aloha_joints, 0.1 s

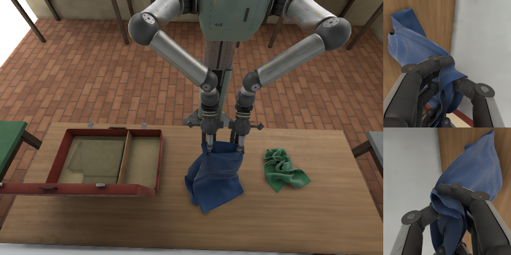R joints 103 21 -124 102 -47 -37 -15, 668 -87 326, 70 4 -72, -72 0 -70, 0, tips 0 0 140, 23 -5 140, 0 17 149, -23 4 145. L joints 104 13 -124 98 -49 -35 -9, 672 36 331, 70 -5 -72, 72 0 70, 0, tips 0 3 141, 23 0 142, 0 -14 147, -23 -3 143. Torso joints 940. Base. Camera 1019 -159 1100, -51 -1 -86, -3 100 1
[1.807, 0.223, -2.163, 1.707, -0.858, -0.604, -0.163, 0.00, 0.000, 0.003, 0.141, 0.023, 0.000, 0.142, 0.000, -0.014, 0.147, -0.023, -0.003, 0.143, 1.797, 0.370, -2.167, 1.786, -0.814, -0.647, -0.270, 0.00, 0.000, 0.000, 0.140, 0.023, -0.005, 0.140, 0.000, 0.017, 0.149, -0.023, 0.004, 0.145, 0.940, 0.000, 0.000, 0.000]

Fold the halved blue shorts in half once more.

[1.786, 0.219, -2.168, 1.740, -0.873, -0.647, -0.129, 0.00, 0.000, -0.018, 0.126, 0.023, 0.006, 0.139, 0.000, 0.007, 0.138, -0.023, 0.007, 0.138, 1.778, 0.383, -2.175, 1.822, -0.811, -0.677, -0.255, 0.00, 0.000, 0.019, 0.127, 0.023, -0.007, 0.139, 0.000, -0.010, 0.137, -0.023, -0.008, 0.138, 0.940, 0.000, 0.000, 0.000]
